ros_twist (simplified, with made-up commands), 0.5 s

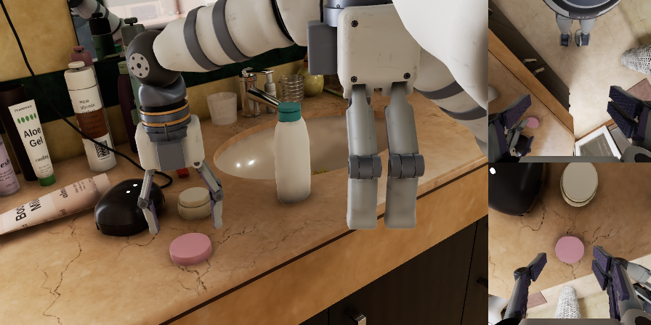R 509 -222 913, 0 0 -100, -96 -28 0, 78. L 277 -45 1060, 0 0 -100, 0 100 0, 120. Camera 325 285 1241, 15 -89 -43, -99 -12 -10

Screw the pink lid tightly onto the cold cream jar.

right_twist: {linear: {x: 0.000, y: 0.001, z: -0.075}, angular: {x: 0.00, y: 0.00, z: 0.00}}
right_gripper: {position: 0.078}
left_twist: {linear: {x: 0.000, y: 0.000, z: 0.000}, angular: {x: 0.00, y: 0.00, z: 0.00}}
left_gripper: {position: 0.120}
